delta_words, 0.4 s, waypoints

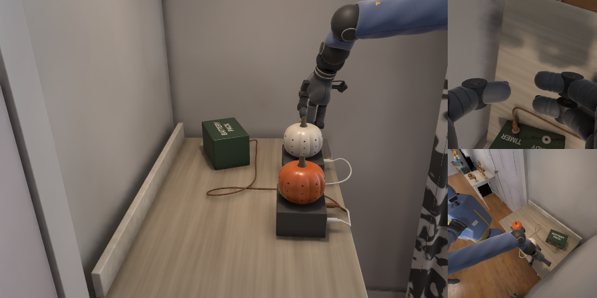R 228 488 1235, -22 91 36, 7 39 -92, 24, tips 0 -24 158, 15 22 160, -15 23 160. Base. Camera 586, -2 42 91, 100 4 0

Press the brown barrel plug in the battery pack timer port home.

R left 141 down 21 away 28 tipnear 7 ccw 5 tipright 4 open 1t500500500i500500500m500500500 B500500500
